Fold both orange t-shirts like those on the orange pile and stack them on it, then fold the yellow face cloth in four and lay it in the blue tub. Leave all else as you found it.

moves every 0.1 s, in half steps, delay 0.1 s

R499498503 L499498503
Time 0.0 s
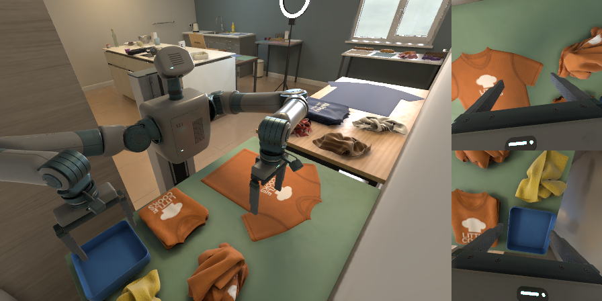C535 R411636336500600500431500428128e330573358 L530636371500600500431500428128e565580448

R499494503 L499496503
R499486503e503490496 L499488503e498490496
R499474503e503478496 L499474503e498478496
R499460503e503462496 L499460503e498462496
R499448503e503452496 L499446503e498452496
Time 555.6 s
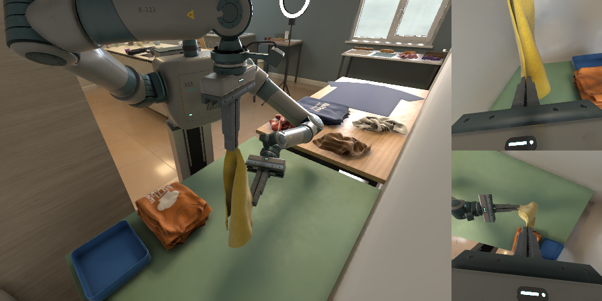C535 R502568352499600500445500416002e417504359 L516623356461526412410511543003e598623477

R498504505500482500500 L514492526511502491500
R498504508499476498500 L521490534516502491500
R498506508499470498500 L523490538519504489500
R498506508500468500500 L524490539519504489500
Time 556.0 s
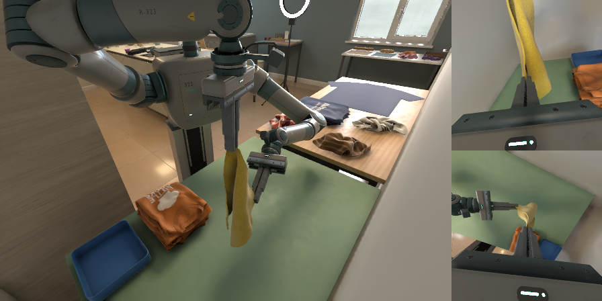C535 R502569353499600500452500412002e417505358 L518623359461531413411512544003e602618478

R498508508500468500500 L524488539521504488500
R498508508500468500500 L524488539521504488500
R499510510500468500500e503510494 L524488539521504488500
R499508510500468500500 L524486539520504487500
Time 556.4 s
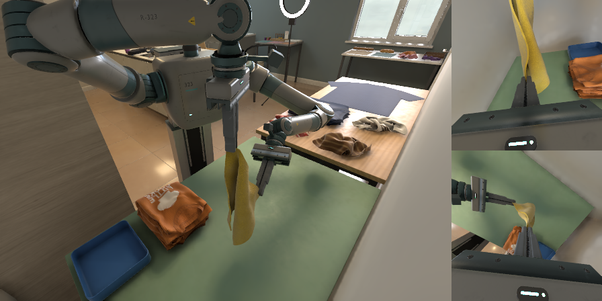C535 R502570354500600500468500405002e417508357 L522621365462542418413512547003e608607478

R499510510500468500500 L524486539520504487500e530424501
R500510509500468500500 L524486539520504487500e528424501
R499510507500470500500 L524486539521504488500
R499510507500470500500 L521486539521504488500
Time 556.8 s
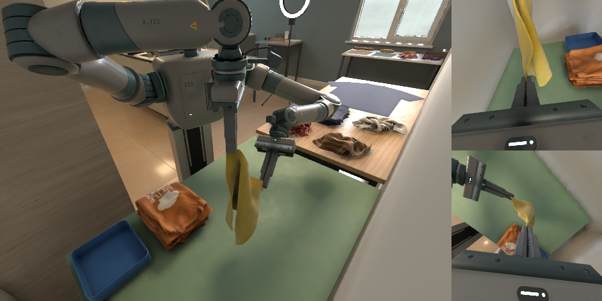C535 R502572355500600500485500401002e417509356 L526619371464554424414513550003e613596479

R500510509500470500500 L521484539521504488500
R499512510500468500500 L521484539521504488500
R500512512500468500500 L523484538519504489500
R500512512499468498500 L521484539519504489500
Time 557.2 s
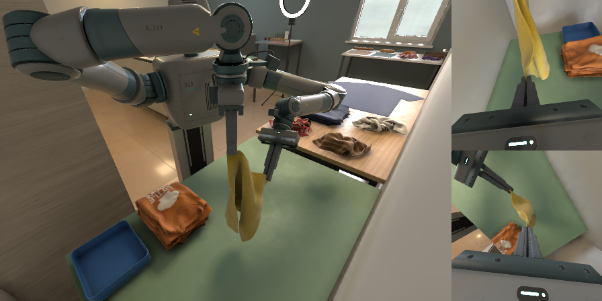C535 R502574356499600500501500400002e417511355 L530617377466564431416513553003e616586479

R501512511499468498500 L520482537518504488500
R501514511500468500500e506512494 L519482535520504487500
R501514511500468500500 L519482535520504487500
R501514511500468500500 L519482535521504488500
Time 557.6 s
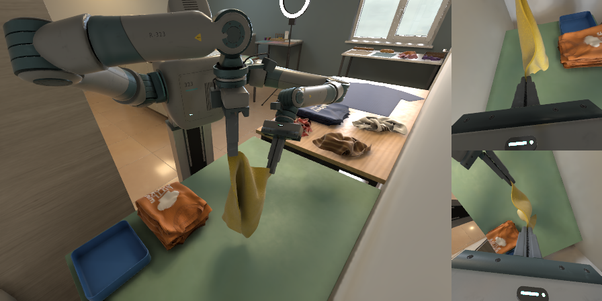C535 R502576357500600499519499402002e417513354 L534615383469572438418512556003e617578480

R504516511500468500500 L519482535521504488500
R504516511500468500500 L519480535521504488500
R505516513500470500500 L518480536521504488500
R505516513500470500500 L518478536521504488500
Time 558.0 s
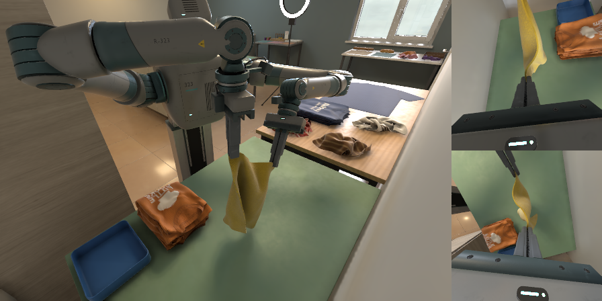C535 R503579359500600500536500407002e418515353 L537612388473581448420511559003e618570479

R505518513500470500500 L518478536520504487500
R504520516500468500500 L518476536522504486500
R507522517502468499500 L519476538524504485500
R507520517501468497500e511514494 L519474538525504486500
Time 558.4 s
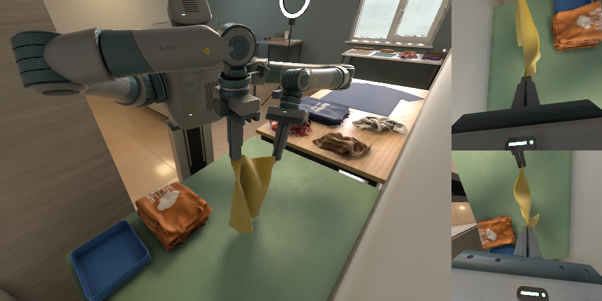C535 R504582361500600500551500414002e420518352 L540609394478588458422510561003e618564478

R510522518501468497500 L517474539525504486500
R508522518499470498500 L517474539525504486500
R509524520500474500500 L519472538524504485500
R509524520500480500500 L519470538524504485500
